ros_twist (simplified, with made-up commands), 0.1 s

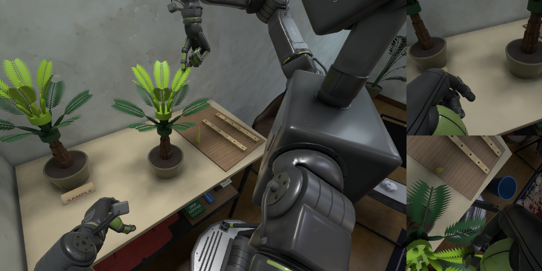R 428 -166 469, 8 66 -75, -49 -63 -60, 0, tips 16 39 124, 18 50 125, 7 45 63, -10 43 56, -22 42 51. L 395 252 208, -23 -44 -87, -88 47 -1, 40, tips 15 -9 124, 15 -85 125, 7 -43 74, -10 -40 66, -21 -39 59. Base. Camera 143 423 745, 24 -71 -66, -92 -39 9

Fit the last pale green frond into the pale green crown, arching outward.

right_twist: {linear: {x: 0.001, y: 0.001, z: -0.021}, angular: {x: 0.00, y: 0.00, z: 0.00}}
right_gripper: {position: 0.000}
right_thumb: {thumb_x: 0.000, thumb_y: 0.000, thumb_z: 0.000}
right_index: {index_x: 0.000, index_y: 0.000, index_z: 0.000}
right_middle: {middle_x: 0.000, middle_y: 0.000, middle_z: 0.000}
right_ring: {ring_x: 0.000, ring_y: 0.000, ring_z: 0.000}
right_little: {little_x: 0.000, little_y: 0.000, little_z: 0.000}
left_twist: {linear: {x: 0.000, y: 0.000, z: 0.000}, angular: {x: 0.00, y: 0.00, z: 0.00}}
left_gripper: {position: 0.040}
left_thumb: {thumb_x: 0.000, thumb_y: 0.000, thumb_z: 0.000}
left_index: {index_x: 0.000, index_y: 0.000, index_z: 0.000}
left_middle: {middle_x: 0.000, middle_y: 0.000, middle_z: 0.000}
left_ring: {ring_x: 0.000, ring_y: 0.000, ring_z: 0.000}
left_little: {little_x: 0.000, little_y: 0.000, little_z: 0.000}
cmd_vel: {linear: {x: 0.000, y: 0.000}, angular: {z: 0.00}}
